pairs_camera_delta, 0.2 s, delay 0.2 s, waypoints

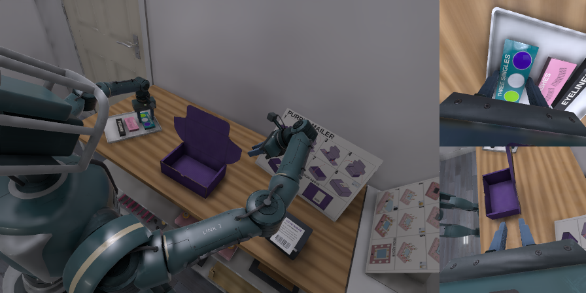R 124 16 858, -62 28 73, 53 -54 65, 26. L -400 -149 1275, -10 72 68, -87 27 -42, 56. Base. Camera 821, 10 -73 -68

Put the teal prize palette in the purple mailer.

R: position x=+0 y=+1 z=+1 | L: position x=+3 y=-7 z=-7 grip=-3 | base forward=+1 left=+1 turn_left=+0.0
